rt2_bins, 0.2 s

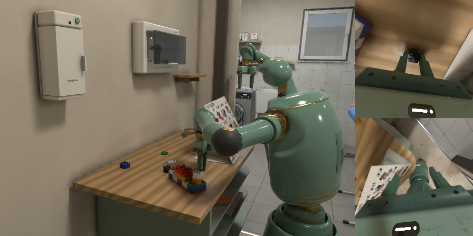R 431 -273 1143, 0 0 -100, -49 -87 0, 77. L 380 339 839, 1 0 -100, 11 -99 0, 30. Base. Camera -151 1340 1276, 54 -82 -20, -83 -56 2

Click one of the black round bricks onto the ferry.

0 128 128 128 128 128 128 76 128 129 145 128 128 126 255 128 128 128
